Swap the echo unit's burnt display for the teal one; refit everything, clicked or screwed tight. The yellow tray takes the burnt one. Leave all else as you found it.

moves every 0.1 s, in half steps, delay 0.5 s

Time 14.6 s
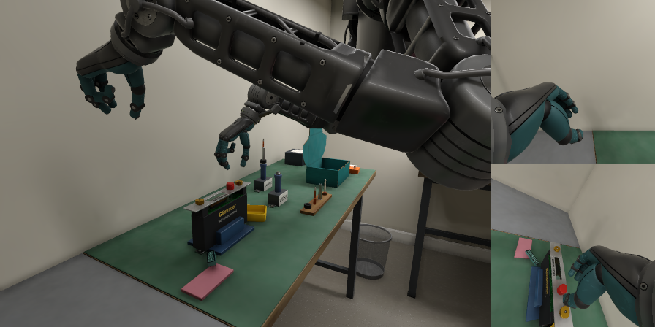C514 R490552464500600500409500459036t515521625i524572625m506572625r490540566e580524531 L447505381489585551593527475033t515477624i524429626m506430625r490460566e553506321

R500500500 L530566574471558508500
L530568576475560508500
L532570576480562506500
L532570576486564505500
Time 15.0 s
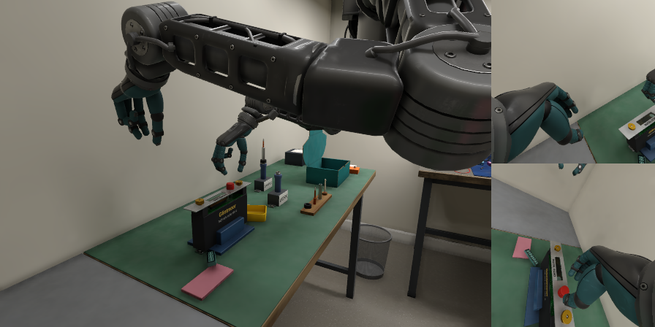C514 R489554463500600500409500459036t515521625i524572625m506572625r490540566e580524529 L453519396500596529572520434033t515477624i524429626m506430625r490460566e544500317

L532568574492564505500
L532566570496562502500
L527558560498554502500
L522546548498544502500
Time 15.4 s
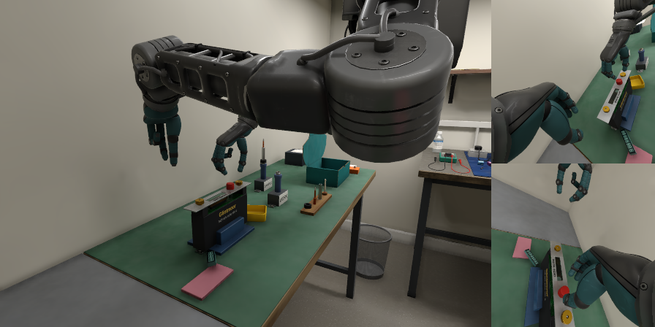C514 R489554463500600500409500459036t515521625i524572625m506572625r490540566e580524529 L459533410501600507536506407033t515477624i524429626m506430625r490460566e531499321

L514530531498530500500
L507518517500518500500
L503508508500508500500
L502504504500504500500
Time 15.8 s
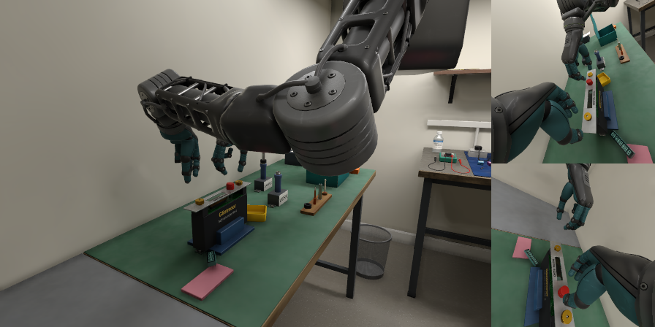C514 R489554463500600500409500459036t515521625i524572625m506572625r490540566e580524529 L466548425501600501491501400033t515477624i524429626m506430625r490460566e522506334

hold
hold
hold
R498510502
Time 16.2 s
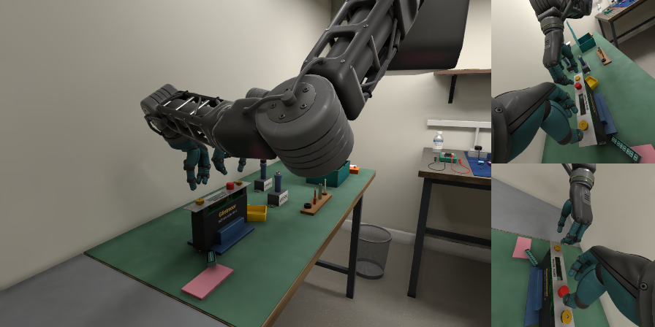C514 R489554463500600500409500459036t515521625i524572625m506572625r490540566e580524529 L468554431500600500472500404033t515477624i524429626m506430625r490460566e517509343

R496520502
R492532505
R492540505
R494540504
R498534502t500506500i500495500m500495500
